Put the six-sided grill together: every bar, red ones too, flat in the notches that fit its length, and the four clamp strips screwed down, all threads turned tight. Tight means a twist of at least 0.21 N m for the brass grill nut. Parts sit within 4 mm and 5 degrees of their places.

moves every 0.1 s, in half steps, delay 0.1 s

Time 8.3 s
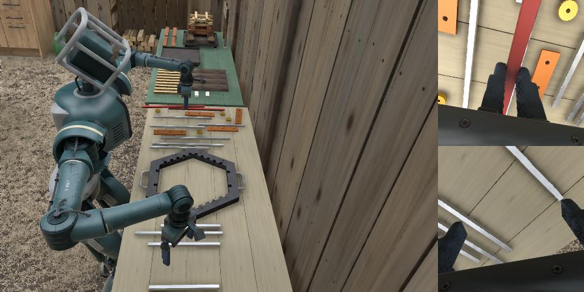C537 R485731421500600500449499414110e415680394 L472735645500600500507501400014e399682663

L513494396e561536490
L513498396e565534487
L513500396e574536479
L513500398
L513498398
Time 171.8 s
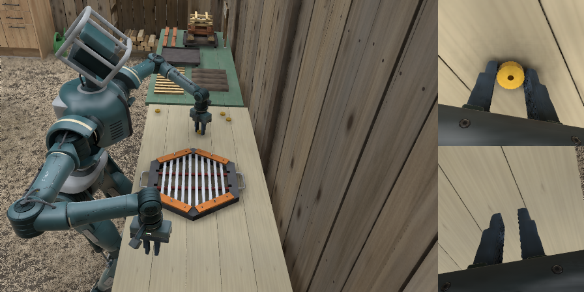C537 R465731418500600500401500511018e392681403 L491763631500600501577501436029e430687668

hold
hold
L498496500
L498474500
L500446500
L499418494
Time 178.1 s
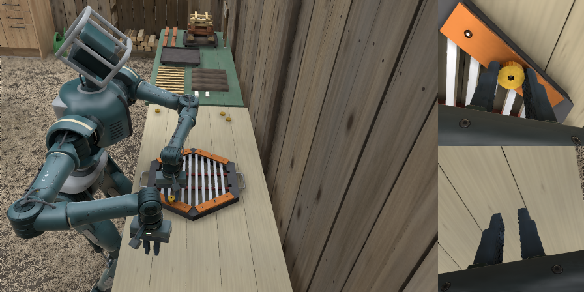C537 R465731418500600500401500511018e392681403 L470754496500600500400500502028e480690571

L500502502500602500500e500494500
L500502502500604500500
L500502502500604500500
L500502502500604500500e502492500
L500502502500604500500
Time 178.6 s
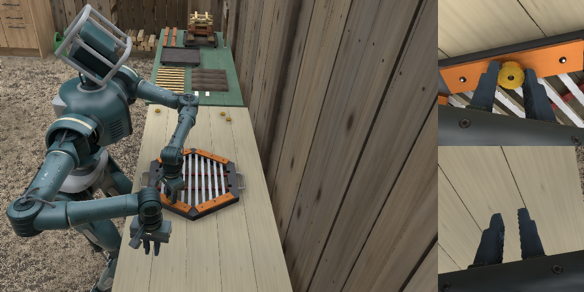C537 R465731418500600500401500511018e391680403 L470754496500600500446500584028e480689571

L500502502500602498500
L500502502500604498500
L500502502500604500500e500494500
L500502500500604500500
L500502500500602500500
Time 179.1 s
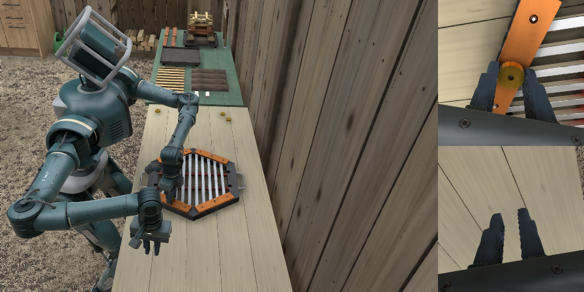C537 R465731418500600500401500511018e392681403 L470754496500600500540500591028e480687570

L500502500500602500500
L500502500500604500500e500496500
L500502500500598500500
L500502500500560500500
L500502500500520500500
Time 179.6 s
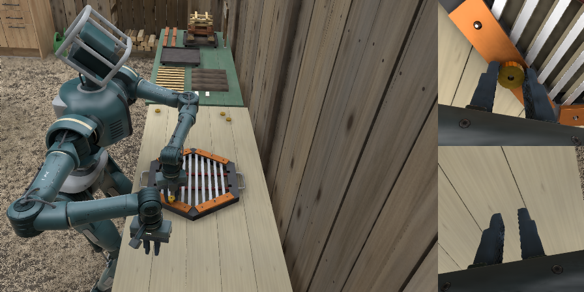C537 R465731418500600500401500511018e392680403 L470754497500600500597500523028e480686570

L500502500500504500500
hold
hold
L500502500500498500510
L500502500500498500509
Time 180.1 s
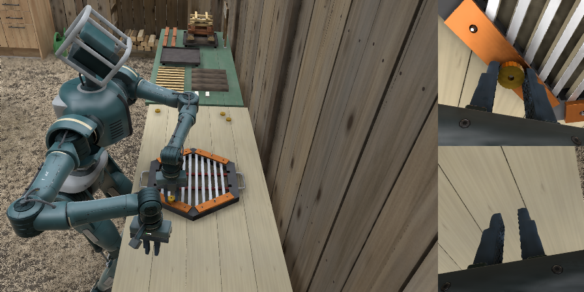C537 R465731418500600500401500511018e391680403 L470754497500600500598500519028e480686570

hold
hold
L500496500
L500474500
L503450506500496500500
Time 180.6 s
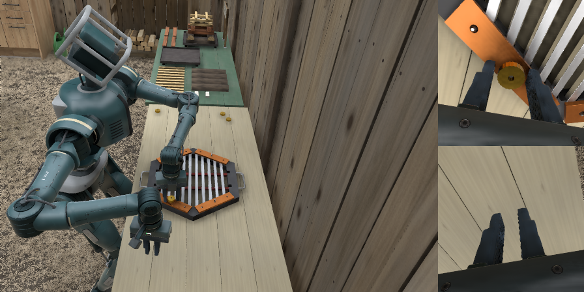C537 R465731418500600500401500511018e391680403 L470753497500600500598500520037e480686570

Re500502500 L512436532500476500500e512460534
L520434559500452500511e517456562
Re500502500 L528450582500432500500e517466584
L535472596500426500500e512482595
L535488599500442502500e506488605
